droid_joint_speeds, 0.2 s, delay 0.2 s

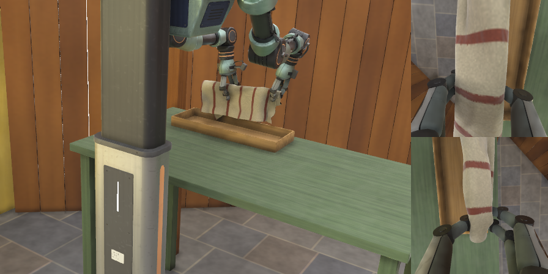R joints 39 -9 56 9 -93 6, 611 -94 159, 0 28 -96, 100 0 0, 3, tips 0 -8 144, 12 18 144, -12 5 143. L joints 40 -10 49 1 -88 6, 611 99 127, 0 -17 -99, -100 0 0, 24, tips 0 16 143, 12 -20 147, -12 -32 148. Torso joints 870. Base. Camera -1148 -851 660, 81 48 -34, 53 -85 6

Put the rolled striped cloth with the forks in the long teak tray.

[-0.02, -0.01, -0.17, -0.01, 0.19, -0.03, 1.00, 0.000, 0.000, 0.000, 0.000, 0.000, 0.000, 0.000, 0.000, 0.000, 0.03, -0.02, -0.39, -0.13, 0.35, 0.04, 0.94, 0.000, 0.000, 0.000, 0.000, 0.000, 0.000, 0.000, 0.000, 0.000, 0.000, 0.000, 0.000, 0.00]
